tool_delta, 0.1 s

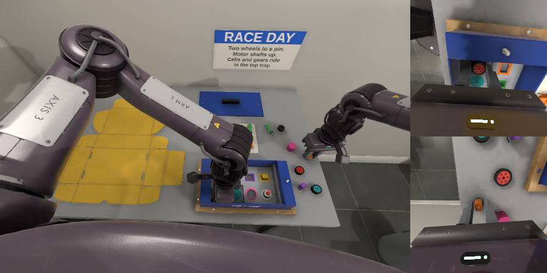R 384 619 316, 0 100 0, -100 0 -6, 22. L 52 613 181, 0 100 1, 3 -1 100, 29. Base. Head 7 57. Camera 642, 0 84 54, 100 0 0

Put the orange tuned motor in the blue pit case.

R500500499500500500478 L500500508500500500471 B500500500
